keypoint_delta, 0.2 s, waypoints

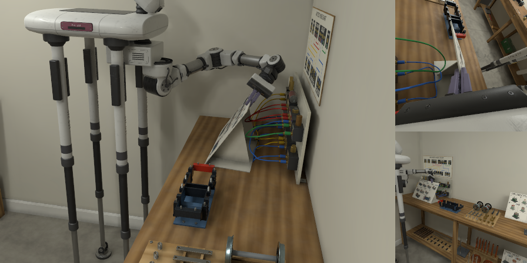R 236 462 1498, -54 66 -52, -83 -52 21, 3. Base. Camera 717, 1 37 93, 100 -4 0

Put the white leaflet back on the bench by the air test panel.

R513500501500497497508503495 B500500500
